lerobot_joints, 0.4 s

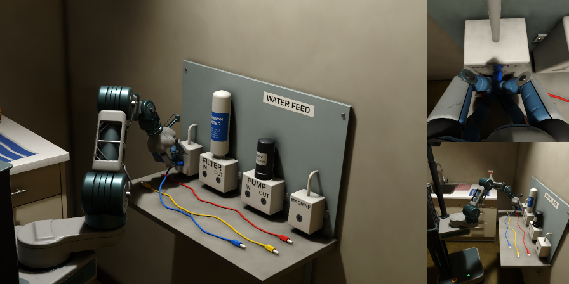R joints 42 -69 32 87 30 34 160, 718 -9 924, 51 -20 -83, -81 -44 -39, 3, tips 0 -11 151, 3 0 147, 0 11 153, -10 0 152. Torso joints 525. Base. Camera -915 -982 1698, 84 42 -34, 46 -89 4
{"j1.pos": 42.4, "j2.pos": -68.6, "j3.pos": 31.5, "j4.pos": 86.6, "j5.pos": 29.6, "j6.pos": 34.1, "j7.pos": 160.1, "grip.pos": 2, "thumb_x.pos": 0.0, "thumb_y.pos": -10.6, "thumb_z.pos": 150.8, "index_x.pos": 2.9, "index_y.pos": 0.0, "index_z.pos": 147.1, "middle_x.pos": 0.0, "middle_y.pos": 11.3, "middle_z.pos": 152.5, "ring_x.pos": -10.2, "ring_y.pos": 0.0, "ring_z.pos": 152.5, "t1.pos": 525.1, "forward.pos": 0.0, "left.pos": 0.0, "turn_left.pos": 0.0}

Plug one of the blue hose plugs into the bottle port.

{"j1.pos": 42.5, "j2.pos": -69.2, "j3.pos": 30.4, "j4.pos": 87.3, "j5.pos": 30.0, "j6.pos": 34.8, "j7.pos": 160.1, "grip.pos": 0, "thumb_x.pos": 0.0, "thumb_y.pos": -14.6, "thumb_z.pos": 152.8, "index_x.pos": 8.9, "index_y.pos": 0.0, "index_z.pos": 150.1, "middle_x.pos": 0.0, "middle_y.pos": 7.3, "middle_z.pos": 149.6, "ring_x.pos": -7.3, "ring_y.pos": 0.0, "ring_z.pos": 149.5, "t1.pos": 525.2, "forward.pos": 0.0, "left.pos": 0.0, "turn_left.pos": 0.0}
